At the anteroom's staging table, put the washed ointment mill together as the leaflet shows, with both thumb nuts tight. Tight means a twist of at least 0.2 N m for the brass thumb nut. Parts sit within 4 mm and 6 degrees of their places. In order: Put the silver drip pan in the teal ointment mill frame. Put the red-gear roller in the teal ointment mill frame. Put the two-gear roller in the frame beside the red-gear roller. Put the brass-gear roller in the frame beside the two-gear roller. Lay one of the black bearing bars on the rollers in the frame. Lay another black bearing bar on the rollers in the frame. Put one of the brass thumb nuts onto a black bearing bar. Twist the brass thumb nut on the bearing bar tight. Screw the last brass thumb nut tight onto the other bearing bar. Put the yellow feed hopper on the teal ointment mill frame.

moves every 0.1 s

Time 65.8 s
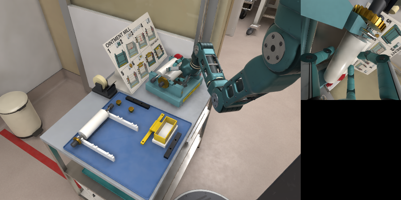C546 R532672473440556557455417534063t500443653i527516649m474515649e569632381

Rt500495500i526515504m476514504
Rt500501500i513508502m487508502
R504495496t500504499i503502500
R513487490t500504500
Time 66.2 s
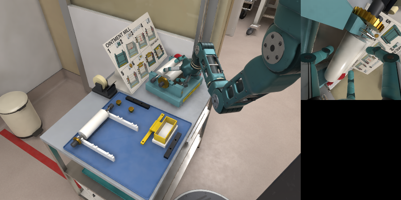C546 R534670471440556557455417534092t500442652i545526652m455526652e570632380

R520481485t500504500
R522478482t500504500
R520480483t500505500
R514486488
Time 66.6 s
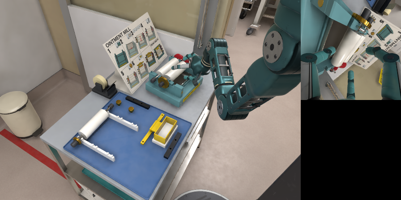C546 R543662464440556557455417534088t500447652i545526652m455526652e573635375

R508492494
R504496497
hold
hold
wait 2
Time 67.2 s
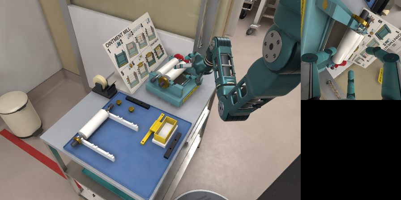C546 R544660463440556557455417534087t500448653i545526652m455526652e574635374

hold
R499501501
hold
R500500501
hold
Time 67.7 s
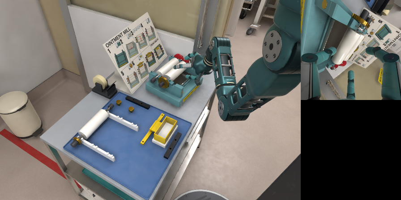C546 R544660463440556557455417534087t500448653i545526652m455526652e574635374

hold
R489492503502499500500t500499500m499500500
R476484506503498501500
R465478508504498501500
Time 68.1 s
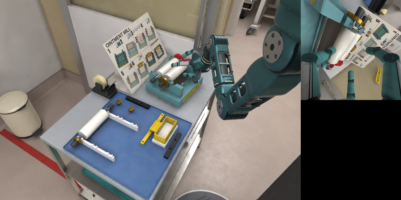C546 R539657464439554557455416531088t500448653i545526652m455526652e572634376

R457477508504498501500
R452480505502498502500
R451484502500497502500
R450489498499497501500
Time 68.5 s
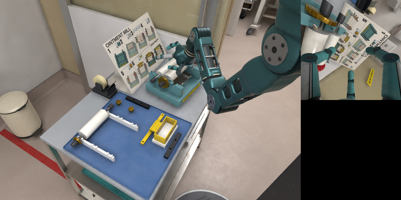C546 R519648467436551557456414527088t500448653i545526652m455526652e564631381

R450492494498498501500
R450495490497498500500
R450497487496497500500
R451498483496497500500
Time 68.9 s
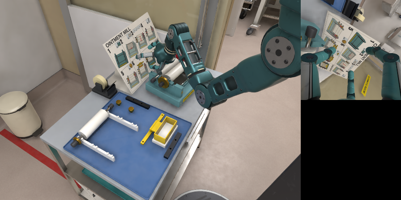C546 R496646463434553552455416529088t500448653i545526652m455526652e554627384

R453499479497498500500
R455499476497498500500
R457500472497498499500
R459499469498498499500
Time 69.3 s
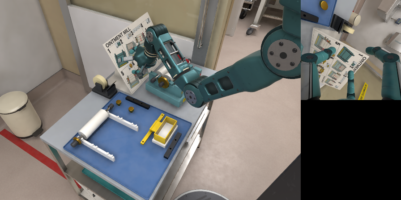C546 R476645452433556548454417532088t500448653i545526652m455526652e544625382

R461500466498498500500
R464501463498498500500
R467501460498498500500
R470503458498498500500
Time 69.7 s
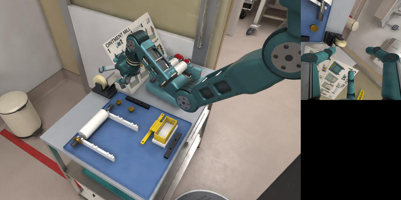C546 R460646436432558545452419533088t500448653i545526652m455526652e536624376

R473506457498497499500
R477510456498497498500
R481515455497498497500
R485521456496499494500
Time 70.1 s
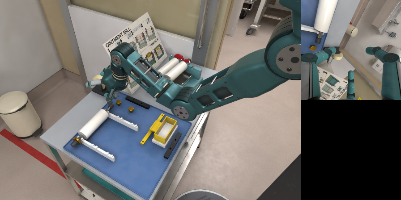C546 R449650416432561541449421534088t500448653i545526652m455526652e532625368

R487525459496498492500
R491526465496498492500
R494526471496499491500
R497520479496499493500
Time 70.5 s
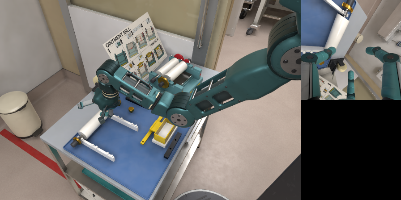C546 R445662400440572536439430537088t500448653i545526652m455526652e528624362

R499513486498499495500
R500507493499499497500
hold
hold
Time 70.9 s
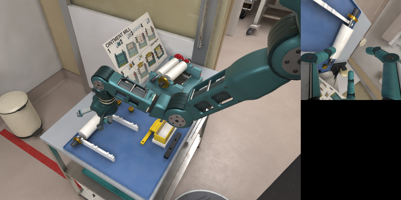C546 R445666396444575534435434538088t500448653i545526652m455526652e527624361

hold
R500502500
R500509500e500509500
R500517500e500518500
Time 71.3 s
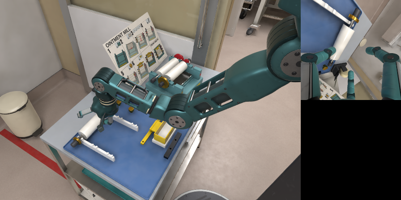C546 R445669396444575534435434538088t500448653i545526652m455526652e527625361

R500522500e500522500
R500522500e500521500
R500519500e500520500
R500512500e499515500
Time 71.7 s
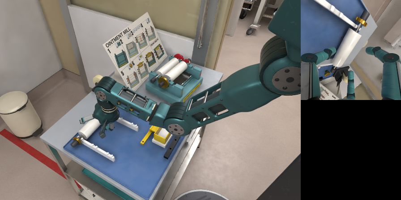C546 R445678396444575533435434538088t500448653i545526652m455526652e527635361

R500504500
hold
hold
hold
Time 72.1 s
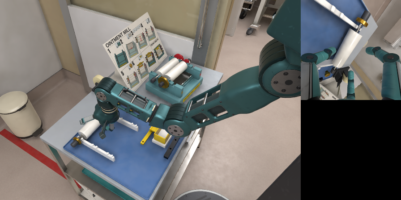C546 R445678396443575534435434538088t500448653i545526652m455526652e527636361

R495508503
R490515507499501500500
R488516508
R489515507
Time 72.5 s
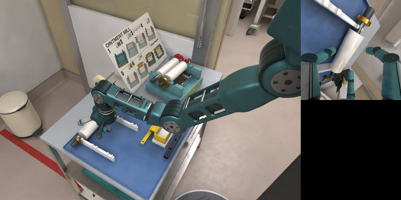C546 R441684399444576533435435539088t500448653i545526652m455526652e524633362

R489515507
R490514507
R492512505
R493509504
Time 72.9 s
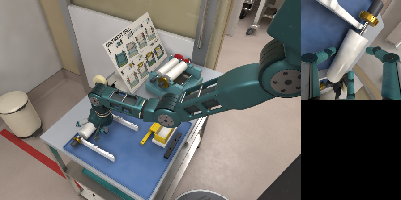C546 R436690401444576533435435539088t500448653i545526652m455526652e519629365

R495505503
R499502501
hold
Rt500503500i497499500m502499500
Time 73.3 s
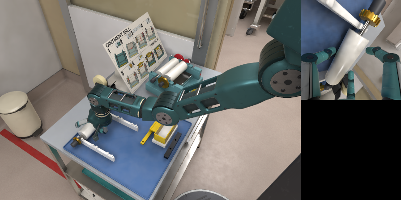C546 R436691402444576533435435539088t500448653i545526652m455526652e518627365

Rt500508500i493496500m507496500
Rt500512500i489494500m510494500
Rt500512500i490494500m510494500
Rt500498500i490494500m510494500
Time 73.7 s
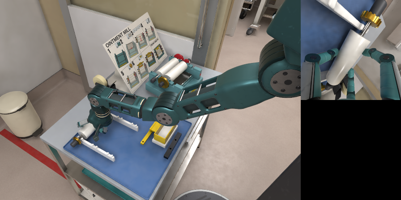C546 R436691402444576533435435539067t500456653i535520652m464521653e518627365

Ri491495500m510494500
Rt500510498i492495498m509495498
Rt500526494i480489491m520488491
Rt500536488i470483482m530483482
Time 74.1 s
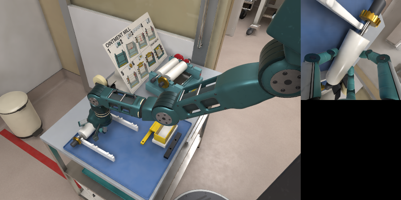C546 R436691402444576533435435539054t500455653i525515650m474515651e518627365

Rt500535487i471483483m530483482
R501497499t500536487i477486488m524486487
R502488499i482489491m518489491
R503476498i484490491m516489491
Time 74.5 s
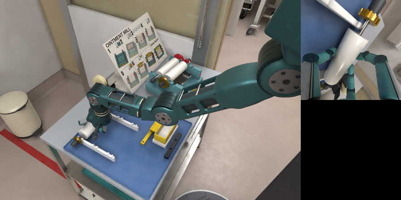C546 R435689402444576533435435539045t500452653i519511647m481511648e518627365

R502465499i485490492m514490492
R501462499i486489492m514489492
R501470500i486489492m513489492
R500480500i486488492m513488492
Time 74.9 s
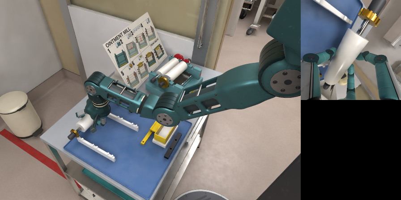C546 R436676402444576533435435539045t500452653i519511648m481511648e518628365

R500489500i487487492m513488492
Ri487487492m512487492
Ri488486492m512487493
Ri488486492m511486493
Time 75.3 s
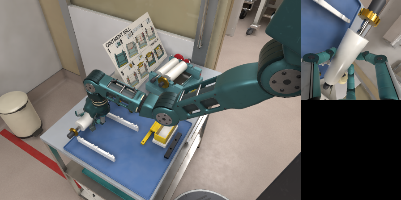C546 R436675402444576533435435539045t500452653i519511648m481511648e518627365

Ri488486493m511486493
Ri489485492m511486492
Ri489485492m510485492
R501493500i489485492m510485492e499495500
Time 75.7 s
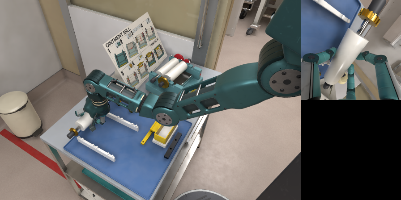C546 R436675402444576533435435539045t500452653i519511648m481511648e518627365

R501485499i490485493m510485493e499488500
R501477499i490484493m509485493e499482500
R502473499t500539486i491484493m509485493e499480500
R502473499i491484493m508485493e499479500
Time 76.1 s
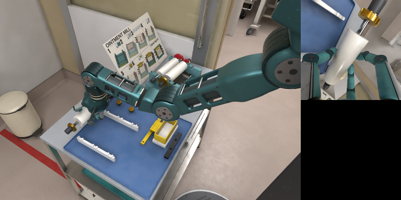C546 R436666402444576533435434539045t500452653i519511648m481511648e518621365

R501475500i491484493m508484493e499479500
R501478500i492484493m507484493e499480500
R501479500i492484493m507484494e500481500
R502480499i493483493m506484494e500481500
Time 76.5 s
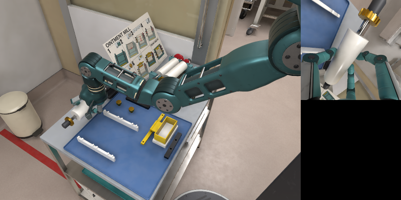C546 R435657402444576533435434539045t500452653i519511648m481511648e518612365

R502478499i493483494m506484494e500480500
R502478499i494483494m505484494e500480500
R501482499i494483494m505484494e500480500
R501491499i494483494m505483495e500487500
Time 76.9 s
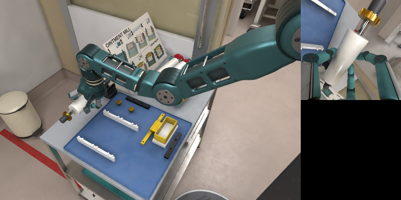C546 R435650402443575533435434539045t500452653i519511648m481511648e518604365

Ri495483494m504483495
Ri495482494m504483495
Ri496482495m503483495
Ri496482495m503483495
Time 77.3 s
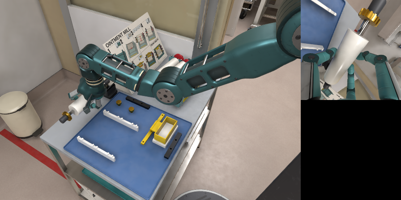C546 R435650402444576533435435539046t500452653i519511648m481511648e518603365

R502495500i497482495m503483495
R506487506502500501500i496482495m503483495
R512477515503500503500i496482494m503483495
R519470524504501504500i496482494m502483495
